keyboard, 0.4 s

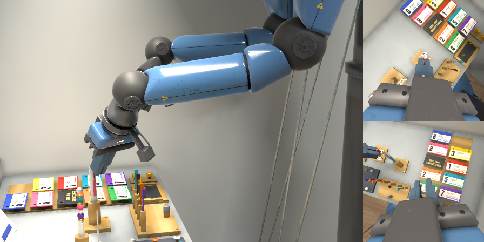R -159 355 1324, -47 81 -35, -59 0 80, 14. L -177 384 1137, -38 82 43, 75 0 66, 2. Base. Camera 531, 0 24 97, 100 0 0

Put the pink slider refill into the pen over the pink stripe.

L> f11 x2
